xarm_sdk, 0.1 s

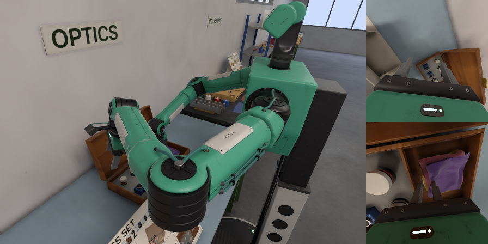R 546 -47 57, -2 -20 -98, -15 -97 20, 24. L 551 366 332, 31 -1 -95, 68 -70 23, 74. Base. Camera 142 883 829, 25 -84 -48, -95 -32 6
right.set_servo_cartesian([546.3, -47.0, 57.1, 168.5, -0.5, -8.7])
right.set_gripper_position(185)
left.set_servo_cartesian([550.6, 365.7, 332.0, 166.7, -12.4, 46.8])
left.set_gripper_position(574)
base.move(0.0, 0.0, 0.0)

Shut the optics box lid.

right.set_servo_cartesian([545.6, -51.3, 83.6, 173.0, -0.5, -8.7])
right.set_gripper_position(255)
left.set_servo_cartesian([550.6, 365.8, 331.9, 166.7, -12.4, 46.8])
base.move(0.2, 0.1, 0.0)
